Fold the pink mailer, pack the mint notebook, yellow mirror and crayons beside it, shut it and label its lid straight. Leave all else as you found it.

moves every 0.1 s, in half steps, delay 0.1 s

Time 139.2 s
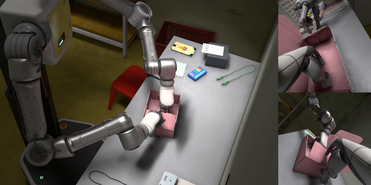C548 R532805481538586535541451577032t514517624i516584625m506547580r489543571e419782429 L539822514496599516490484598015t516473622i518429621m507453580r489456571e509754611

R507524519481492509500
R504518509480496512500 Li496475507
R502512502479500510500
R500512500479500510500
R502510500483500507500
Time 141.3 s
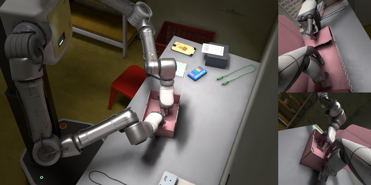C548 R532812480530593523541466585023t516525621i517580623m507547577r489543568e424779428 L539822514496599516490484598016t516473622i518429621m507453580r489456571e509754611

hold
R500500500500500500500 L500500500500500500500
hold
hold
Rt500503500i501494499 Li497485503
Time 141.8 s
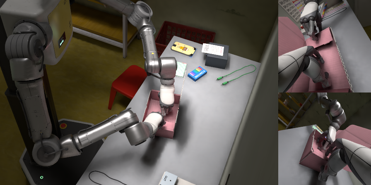C548 R532812480530593523541466585021t516525621i517578623m507547576r489543568e424780428 L539821514496599514490485598020t516473622i517420624m507453580r489456571e509754612

R498500498t500503500 Li497487503
Rt500503500i501494499 Li497488503
Rt500502500i501494499 L498516502504500499500i498489503
Rt500502500 L498524502508500497500i498491503
R498504498498500500500t500501500 L497526505509502496500i498492504
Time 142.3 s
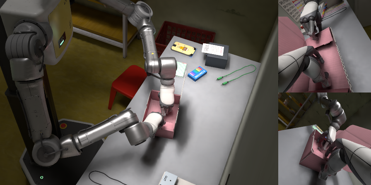C548 R532812480530593523541466585017t516528621i517576623m507547576r489543568e424779428 L539821514497599515490485598019t516473622i517421624m507453580r489456571e509754611

hold
Li498492505
R499504496500500500500 Li498492505
R499506494502500500500 Li498492505
R499506492504500499500 Li498493505
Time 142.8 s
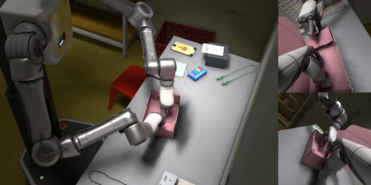C548 R531812479530593523541466585016t516529621i517576623m507547576r489543568e423779427 L539821513499599516490484598018t516473622i517423623m507453580r489456571e509754611

R499506492
Li498494505
Li498495505
L496524511
Li498495505
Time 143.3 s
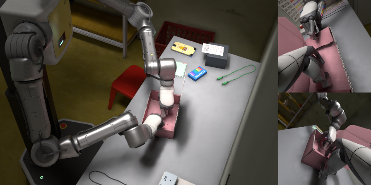C548 R531813478531592524540464584017t516529621i517577624m507547576r489543568e423779427 L539821513499599516490484598018t516473622i517424624m507453580r489456571e509754611

Li498495505
R499502494498500500500t499500500i500494499 Li498495505
R498504490494500503500t499498500i500497499m500500502r500500502 Li498496505
R498506486492500503500t499496501i500499500m500500503r500500503
R498506486492502503500m500500503r500500503
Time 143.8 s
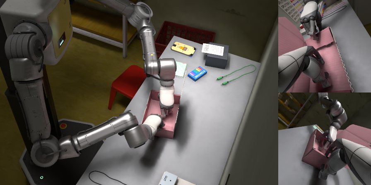C548 R530813477530593522540467585020t516527622i517580624m506547578r489543570e423779426 L539821513499599516490484598018t516473622i517425624m507453580r489456571e509754610

R498506486491502504500i500496499
R499504484489502506500 Li499496504
R500502488491500506500i500492498
Ri500490498 Li499497504
Ri500489498
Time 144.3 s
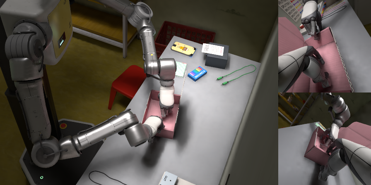C548 R530814475526595516541474587024t515525622i517583625m507547580r489543571e424777425 L539821513499599516490484598018t516473622i517425624m507453580r489456571e509754610

Ri501488497m500500501
Ri501488497
Rt500502500i500499500 Li499498503
Rt501505500i500502500
Ri500502500
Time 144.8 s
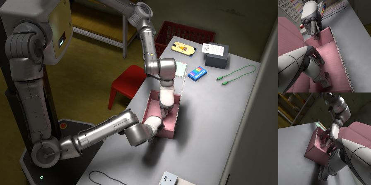C548 R530814474526595515542474587022t516527623i517584625m506547580r489543571e424777425 L539821513499599516490484598018t516473622i517425624m507453580r489456571e509754610

Rt501505500
R502500498t501505500i500498500 Li499498503
Rt501505500
Rt501505500 Li499499504
Rt501505500 Li499499504
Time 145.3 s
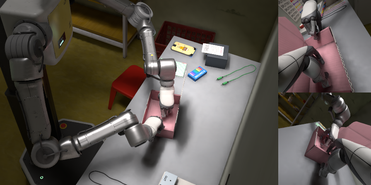C548 R530814474526595516542474587016t517535623i517587625m506547581r489543571e424777425 L539821513499599516490483598017t516473622i517425623m507453580r489456571e509754610

Rt501505500
Rt501505500
Rt501505500
Rt501505500
Rt500502500
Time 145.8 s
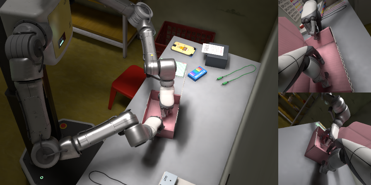C548 R530814474526595516542474587008t518543623i517587625m506547581r489543571e424777425 L539821513499599516490483598017t516473622i517425624m507453580r489456571e509754610

Rt500506497i500490498m500500498r500500499 Li499499504
Rt501514493i502480495m500500496r500500497
Rt502521489i504471491r500500497
Rt501517491i504472491m500500497r500500497
Rt501515492i504474488m500500497r500500497 Li499500503
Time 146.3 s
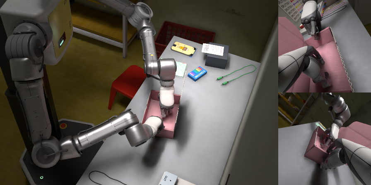C548 R530814474526595516541474587000t520553618i517581625m507547577r489543568e424777425 L539821513499599516490484598017t516473622i517425624m507453580r489456571e509754610

Rt501515492m500500497r500500497
Rt501515492m500500497r500500497
Rt501515492i504474489m500500497r500501497
Rt501515492m500500497r500501497
Rt501515492m500500497r500501497
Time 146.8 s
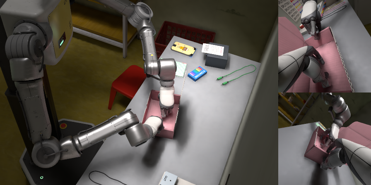C548 R530814474526595515541475587000t520553618i517581624m507547571r489544563e424777425 L539821513499599516490484598017t516473622i517425624m507453580r489456571e509754610

Rt501515492m500500497r500501498
Rt501515492m500501498 Li499501503
Rt501515492m500501498r500502499
Rt501515492m500501499
R502500498502502498500t501515492
R500500498506502497500t501515492
R500500500508502497500t501515492
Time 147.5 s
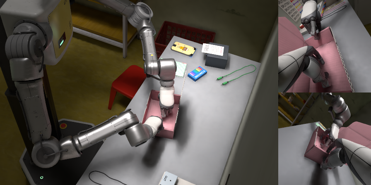C548 R530814474527595516541474587000t520553618i518581625m507548568r489547560e424778425 L539821513499599516490484598017t516473622i517426624m507453580r489456571e509754610

R500500500509502494500t501515492
R500500502511502494500t501515492
R501500504511502494500t501515492
R503500504511502494500t501515492
R501500506513500494500t501516492
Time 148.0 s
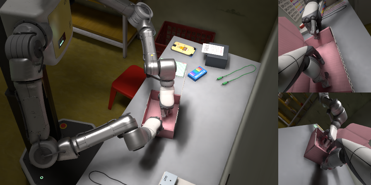C548 R530815475531592524540465584000t520552618i518581625m507548568r489547560e421779426 L539821513499599517490483598017t516473622i517427623m507453580r489456571e509754610

R501498506513500494500t501516493 Li499499503
R503498506511502494500t502516493
R503498506511502494500t502516493 Li499497504
Rt502516493 Li499496504
Rt502516493 Li499495504
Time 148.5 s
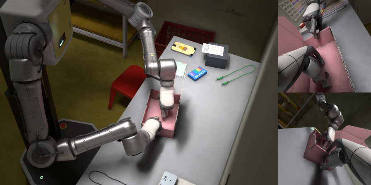C548 R530815476534588532538456581000t520552618i518581625m507548568r489547560e420780427 L539822513499599517490483598015t516473622i518429623m507453580r489456571e509754610

Rt502516492
Rt502516492 Li498494504
Rt502516492 Li498493505
Rt502516493
Rt502516493 Li498492505
hold
R503498504500502500500t501512495i501482493 Li498491505
R503496506496502503500t500503499i500494499
R503494508491502506500t500499500i500500501 Li498491505
R504494509487502506500i501501501 Li498490505
